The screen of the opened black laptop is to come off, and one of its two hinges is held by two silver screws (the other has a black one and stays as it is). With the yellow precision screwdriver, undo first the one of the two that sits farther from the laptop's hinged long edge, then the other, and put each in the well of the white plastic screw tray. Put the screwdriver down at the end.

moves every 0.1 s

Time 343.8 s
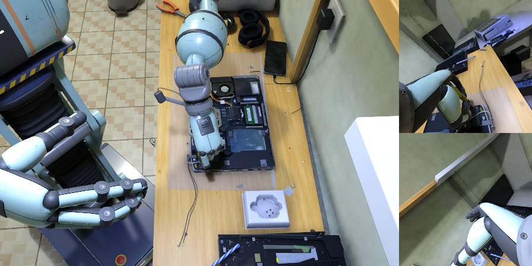C556 R473579296569532565567507426096t515488623i521606624m504606625r487607622e373623258 L502685353499600501455499590001t518465606i519444607m507455563r489457555e502631459

L501502503499460499500
L501502502500460499500
L500501502500459499500
L500501503500459500500
L500501503500460500500
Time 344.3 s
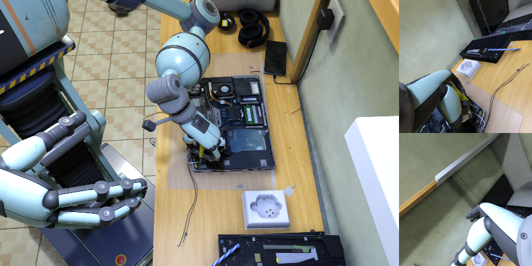C556 R473579296569532565567507426096t515488623i521606624m504606625r487607622e373623258 L503685354499600499406499534001t518465606i519444607m507455563r489457555e498647447

L499502504498467498500
L497502506493483496500
L495502508490495494500
L495502510488499493500
L496502508490500494500t501497499i500503499
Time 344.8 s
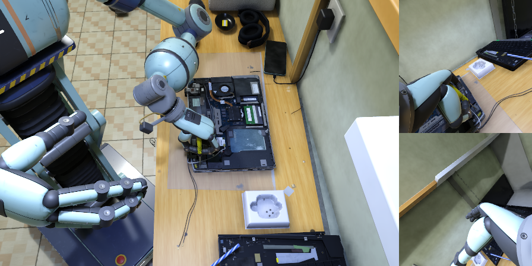C556 R473579296569532565567507426096t515488623i521606624m504606625r487607622e373623258 L501685357508598484401510512001t518465606i519444607m507455563r489457555e492653447

L498501504495500497500t500499500i500501500
Lt500501500i500499500
hold
Lt500502500i500498500
hold
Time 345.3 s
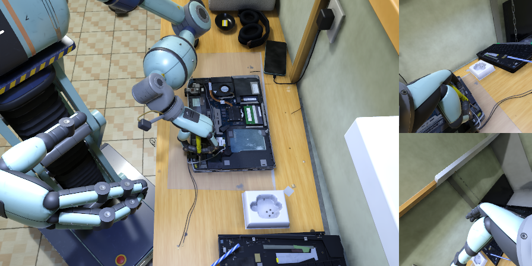C556 R473579296569532565567507426096t515488623i521606624m504606625r487607622e373623258 L501685357509598481401511512003t518467606i519442607m507455563r489457555e492652450

Lt500503501i500497500
Lt500503500
Lt500502500
L499498501t500499500
Lt500498500
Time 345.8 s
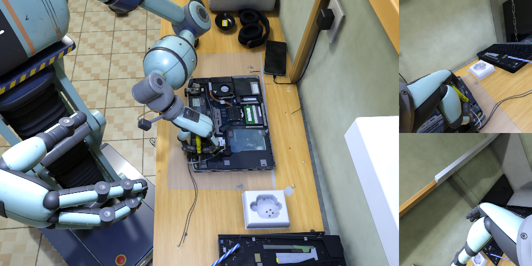C556 R473579296569532565567507426096t515488623i521606624m504606625r487607622e373623258 L501685357509598481401511512007t518469606i519440607m507455563r489457555e492652450

L499498501
hold
Li500499500m500500502r500501502
Li499498500m500501506r500501505
L499499501r501503506
L499499501500499499500m500500506r501502506
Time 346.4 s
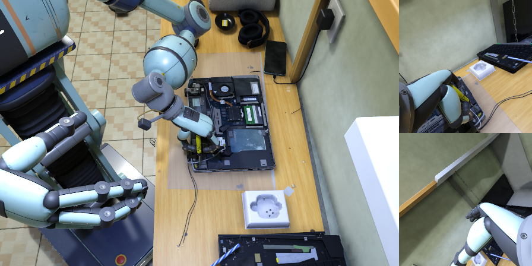C556 R473579296569532565567507426096t515488623i521606624m504606625r487607622e373623258 L501684357509598481401511512006t518468606i519438607m507456568r489459560e492652450

L500499501500507499500m500500506r501501505
L502500501500525499500r500500504
L503500501500538500500
L504499501500543501500e510458535
L504499500499543501500
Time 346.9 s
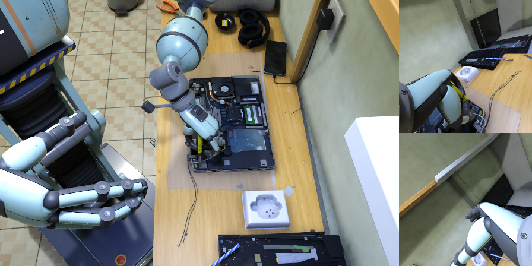C556 R473579296569532565567507426096t515488623i521606624m504606625r487607622e373623258 L503685356500598480419512557006t518468606i518438607m507456573r490460565e495637464

L503499499499538500500
L503499498499533500500m500500501
L502499498499531501500
L502498499499528501500r500500501
L502498499499525500500
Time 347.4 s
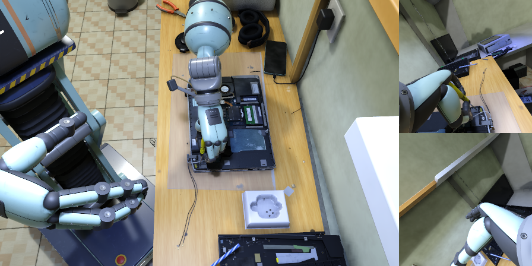C556 R473579296569532565567507426096t515488623i521606624m504606625r487607622e373623258 L504685355487598483468512594006t518468606i518438607m507457574r490460566e500622469

L500499498500525500500
L499499498500526500500
L499499497499527500500
L499498497499527500500
L498498497500530500500e509522466
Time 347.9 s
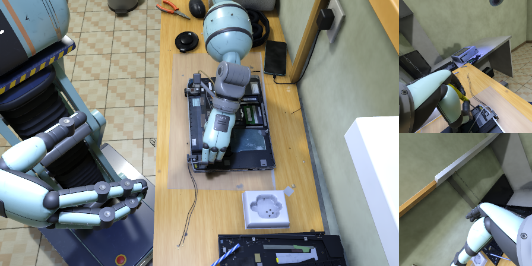C556 R473579296569532565567507426096t515488623i521606624m504606625r487607622e373623258 L505684354481598491516512598006t518468606i518438607m507457574r490460566e504623462

L498498496500537500500
L497498496500537500500
L498498498500522500500
L498499500500507500500
hold
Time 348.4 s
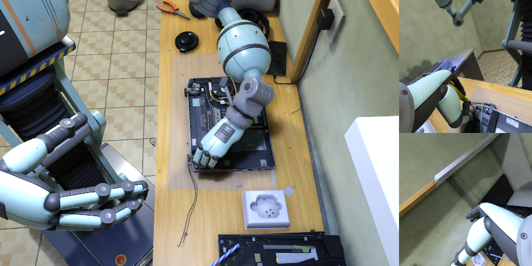C556 R473579295569532565567507426096t515488623i521606624m504606625r487607622e373623258 L504684352478598501559513580006t518468606i518438607m507456574r490460566e507629449

hold
hold
hold
hold
L499501501
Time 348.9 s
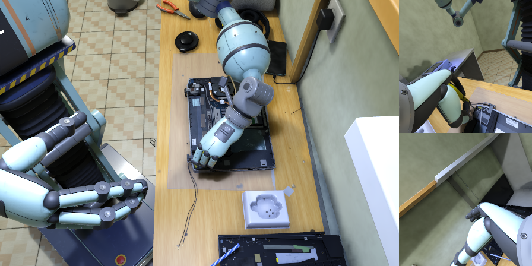C556 R473579296569532565567507426096t515488623i521606624m504606625r487607622e373623258 L504684352478598501559513580006t518468606i518438607m507456574r490460566e507629449

L499501502
L499501502
L499501501t500497500i500502500
Lt500495500i500504500
Li500504500
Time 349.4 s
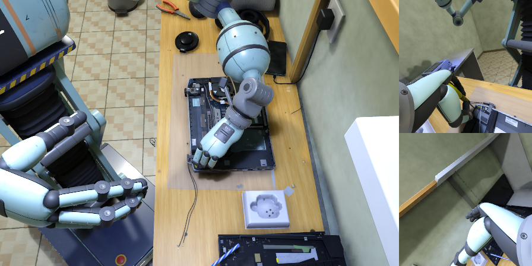C556 R473579296569532565567507426096t515488623i521606624m504606625r487607622e373623258 L504685352478598501559513580003t518467606i518440608m507457574r490460566e507629449

Lt499501500i500505500
Lt500502500i501505501
hold
Lt500499499i500500499
L499501501t500496498i500501498m500500499r500500499
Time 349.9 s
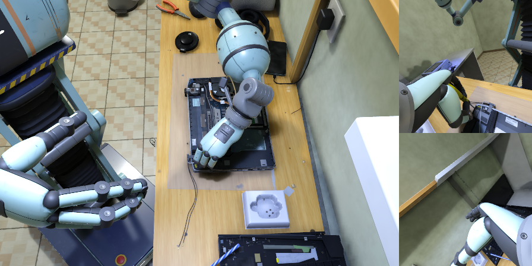C556 R473579296569532565567507426096t515488623i521606624m504606625r487607622e373623258 L504685352478598501559512580002t518468607i519445608m507456574r490460566e507629449

Lt500493497i500503497m500500497r500500497
Li501505497
Lt500494498i501506498m500500497r500500497
L499501501m500500497r500500497
Li501506497m500500497
Lt501494497m500500497r500500497
